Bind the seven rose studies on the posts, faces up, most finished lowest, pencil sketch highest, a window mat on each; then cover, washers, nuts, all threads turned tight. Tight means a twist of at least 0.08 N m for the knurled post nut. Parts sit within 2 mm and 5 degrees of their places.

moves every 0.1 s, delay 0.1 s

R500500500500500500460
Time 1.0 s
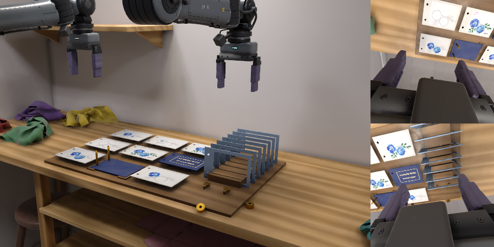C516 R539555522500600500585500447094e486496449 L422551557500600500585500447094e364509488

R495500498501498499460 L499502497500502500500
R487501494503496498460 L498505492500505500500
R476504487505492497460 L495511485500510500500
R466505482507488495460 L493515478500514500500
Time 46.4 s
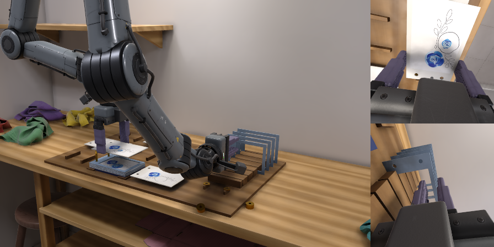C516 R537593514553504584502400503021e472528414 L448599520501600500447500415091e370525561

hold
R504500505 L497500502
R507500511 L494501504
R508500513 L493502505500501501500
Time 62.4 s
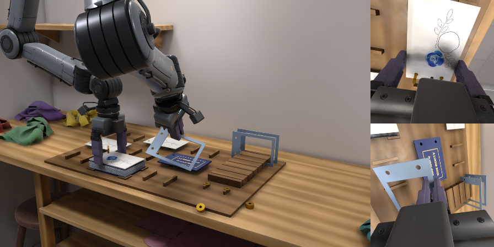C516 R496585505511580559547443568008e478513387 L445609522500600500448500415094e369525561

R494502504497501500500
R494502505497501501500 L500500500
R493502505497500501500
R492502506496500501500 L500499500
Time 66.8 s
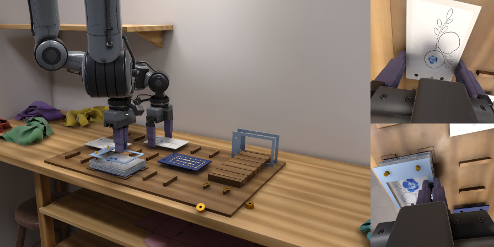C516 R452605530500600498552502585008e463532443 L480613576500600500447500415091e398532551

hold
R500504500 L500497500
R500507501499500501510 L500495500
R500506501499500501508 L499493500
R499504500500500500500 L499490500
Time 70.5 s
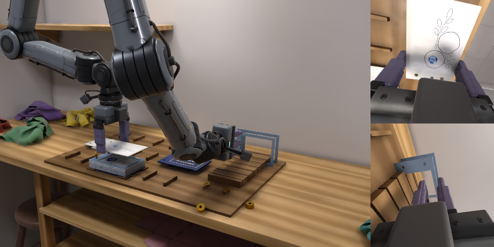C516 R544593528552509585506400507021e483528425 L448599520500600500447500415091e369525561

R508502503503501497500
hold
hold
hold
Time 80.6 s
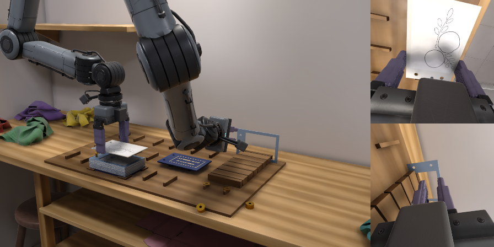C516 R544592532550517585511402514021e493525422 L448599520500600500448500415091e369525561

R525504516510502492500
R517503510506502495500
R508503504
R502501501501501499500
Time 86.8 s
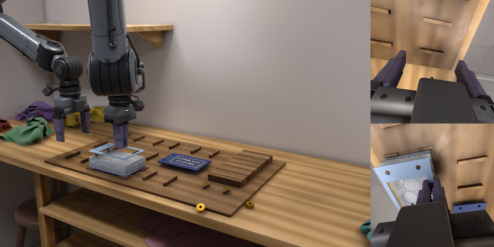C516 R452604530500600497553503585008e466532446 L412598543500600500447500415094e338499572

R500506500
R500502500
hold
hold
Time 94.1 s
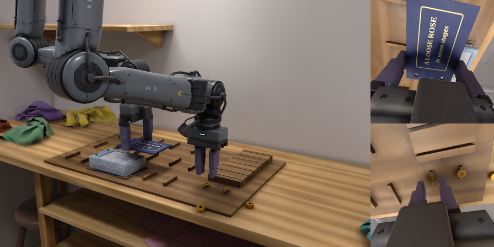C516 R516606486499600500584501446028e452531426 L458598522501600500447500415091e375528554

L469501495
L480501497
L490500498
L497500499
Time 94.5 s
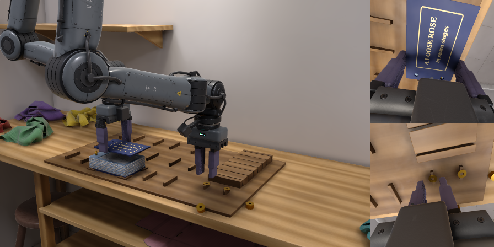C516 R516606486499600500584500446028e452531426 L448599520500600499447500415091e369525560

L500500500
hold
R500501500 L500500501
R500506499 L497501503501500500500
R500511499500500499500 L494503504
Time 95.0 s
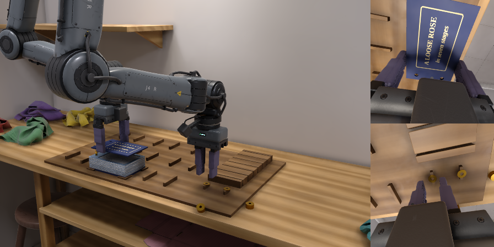C516 R516607486499600500584500446028e452531426 L448599521500600500447500415091e369525561

R500512500 L494503504
R500511500 L495503503
R500509501 L497504502
R500507500500500500483 L499504501
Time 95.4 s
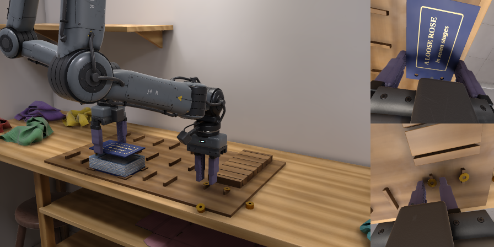C516 R516612486500600500584500446028e454531425 L446600522500600500447500415091e368524563

L500504500
R500501500 L500506500
L500509500
L500509500
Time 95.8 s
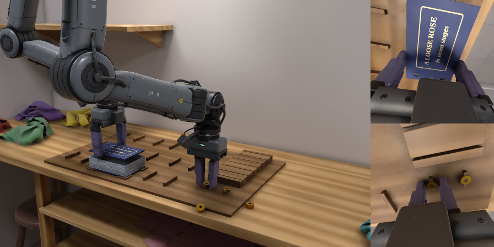C516 R516613486500600500584500446027e455531425 L445603522500600500447500415091e369524563

L500505500
hold
hold
R500500500500500500493 L500500500
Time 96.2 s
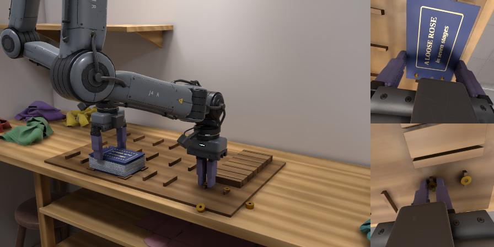C516 R516613486500600500584500446017e455531425 L445605522500600500447500415091e369524564

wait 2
R500491499 L500500500500500499510
R499481500 L500501500
R494470503
R486464507
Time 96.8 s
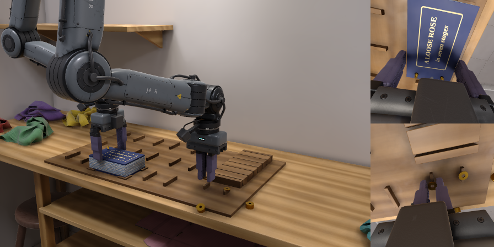C516 R515605486501600500584500446017e452531425 L445605522501600500447501415094e369524565

R471473513
R459487519
R454496522
R453499523 L500498500
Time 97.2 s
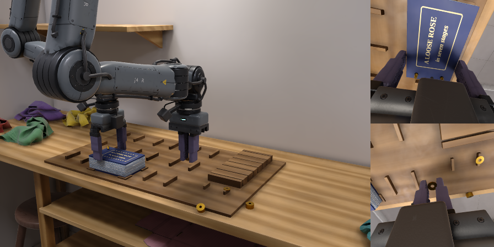C516 R496598495501600500584499446017e450529418 L445605522501600500447501415094e369524565

R452500523 L500490501
R452501523501499501500 L499483506
R452501522 L497483521
R452501522 L494486538
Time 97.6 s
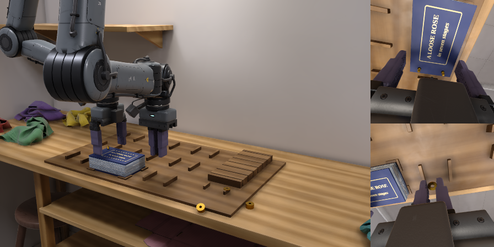C516 R475598504500600500585500447017e457529416 L445598529501600500447501415094e364523563

R452501522 L492492549
R452501522 L492498552
R453500523 L492501553
R453500522 L492501555
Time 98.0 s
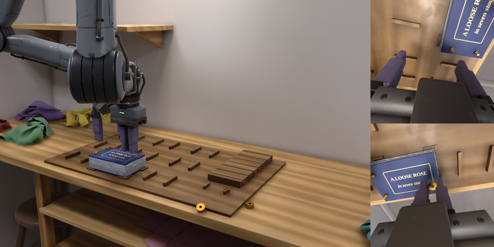C516 R454598514500600500585500447017e464531423 L441597552501600500447500415094e355520546

R454500521 L492501556
R458500520500499500500 L492501554501500501500
R467500516 L493500553
R478500510 L494500550
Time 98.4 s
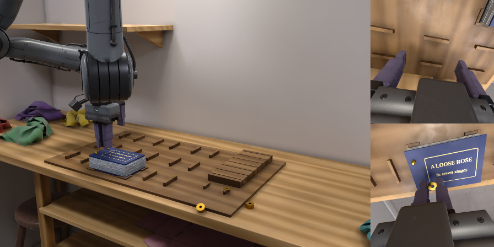C516 R437598521501600500585500448017e464532435 L436598575501600500447500415094e365523528

R489500504 L495500537
L497500525
L499500513
hold
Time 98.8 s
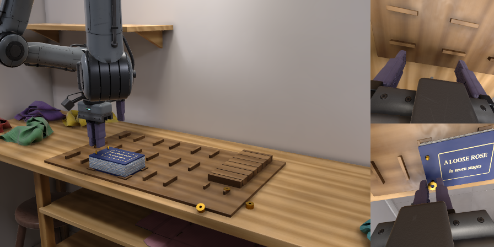C516 R436598522500600500585500448017e463532436 L435598584500600500447500416094e375527526

L501499501
hold
L501500500
R499502499
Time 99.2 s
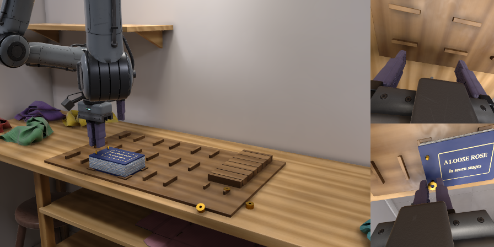C516 R436598522500600500585500448017e463532436 L435598584500600501447501415094e375527526

R498504497499500500500
R498505497
R498504498
R499504499
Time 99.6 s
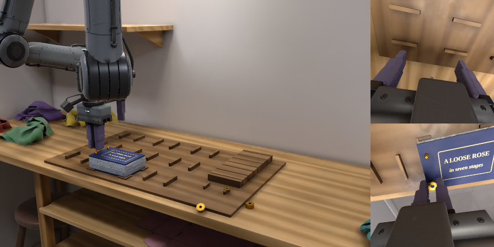C516 R435600521500600499585499448017e463532436 L435598584500600501447501415094e375527526

R500505499
R500505500
R500504500
R500504500
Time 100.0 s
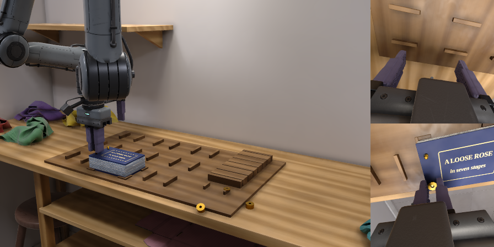C516 R435602521500600499585499448017e463532436 L435598584500600501447501415094e375527526

R500504500
hold
R500500500
hold
hold
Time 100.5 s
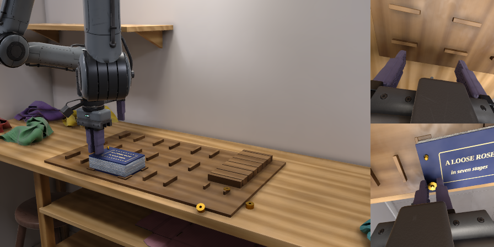C516 R435603521500600499585499448017e462532436 L435598584500600501447501415094e375527526

R500502500500500501510
R500502500501500501508
R502493499
R507485497500500500507
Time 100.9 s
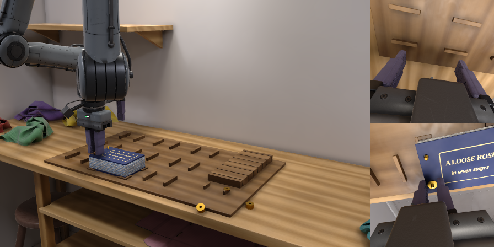C516 R435602520499600500585501448027e462532435 L435598584500600501447501415094e375527526

R521485491
R535489483
R544494478
R546498478
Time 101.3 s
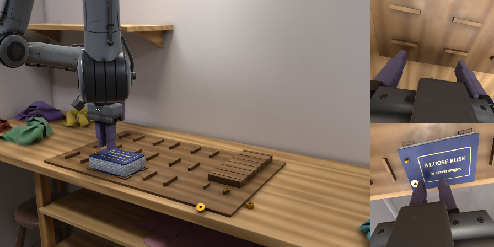C516 R449597514499600500585501448028e464531426 L435598584500600500447501415094e375527526

R547501478
R548501478500501499500
R548501478
R548500478
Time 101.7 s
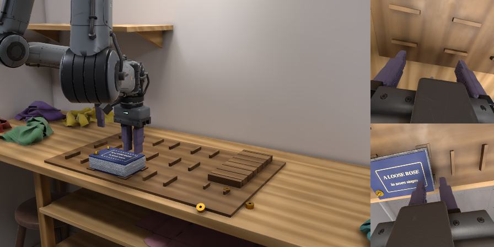C516 R473598504499600500585501447028e459529416 L435598584500600500447501415094e375527526

R547501478
R547501478
R548500478
R549500478
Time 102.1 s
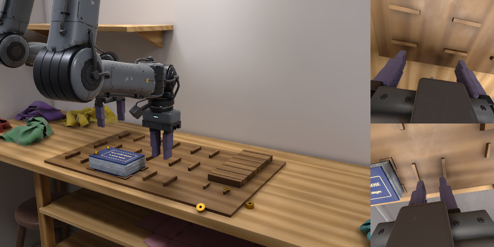C516 R491598495499600500585501447028e450528416 L435598584500600501447501415094e375527526

R548501477
R547501477
R547501478
R548502479
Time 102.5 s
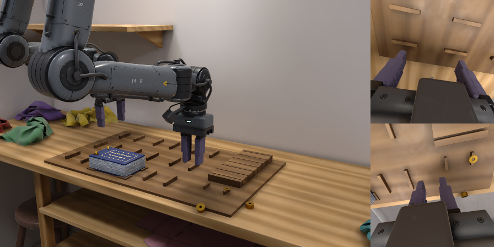C516 R512598485499600500585501447028e447530425 L435598584500600501447501415094e375527526

R545507480
R539513482
R524518488
R509518495
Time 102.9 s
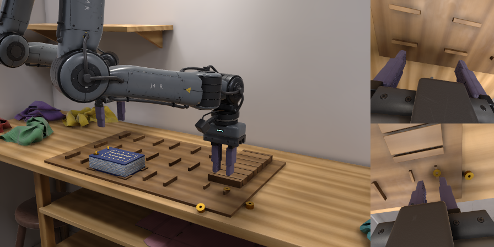C516 R528604478499600500585501447028e453532432 L435598584500600501447501415094e375527526

R501511499
hold
hold
R500500500
R500501500
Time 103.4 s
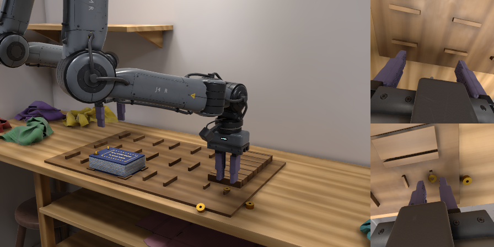C516 R529606478500600500585500447028e455532431 L435598584500600501447501415094e375527526

R500506500
R500510500
R500512500500501500500
R500511500
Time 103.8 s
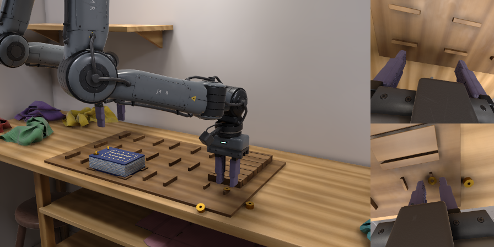C516 R529611478500600500584500446028e456532430 L435598584500600501447501415094e375527526

R500509501
R500507500
R501504500
hold
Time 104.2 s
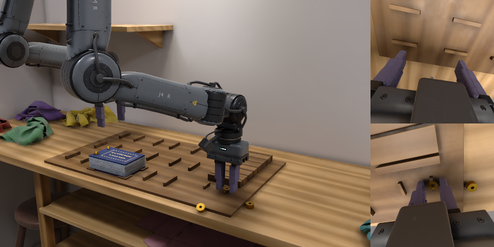C516 R529613478500600500584500446028e457532430 L435598584500600501447501415094e375527526

hold
R499500500500500500483
hold
R500500500
hold
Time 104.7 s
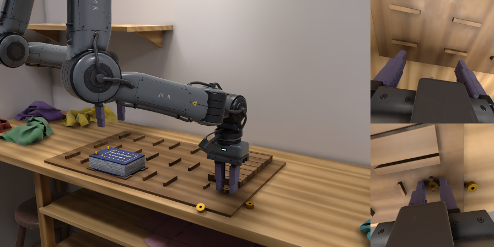C516 R529613478500600500584500446026e457532430 L435598584500600501447501415094e375527526

hold
hold
R500498500500500500493
R500491500
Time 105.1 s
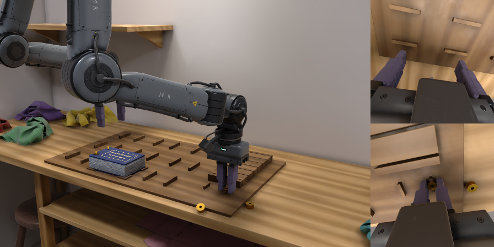C516 R529613478500600500584500446017e457532430 L435598584500600501447501415094e375527526

R499481501
R494470504
R486464509
R472473518
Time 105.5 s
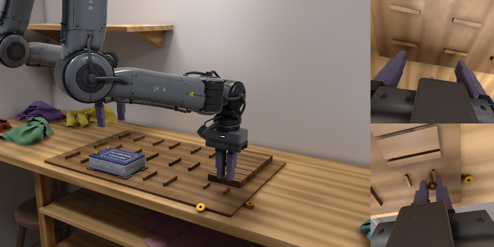C516 R526601480500600500584500446017e452531431 L435598584500600501447501415094e375527526

R461487526
R455496529
R454500529500499500500
R455501530
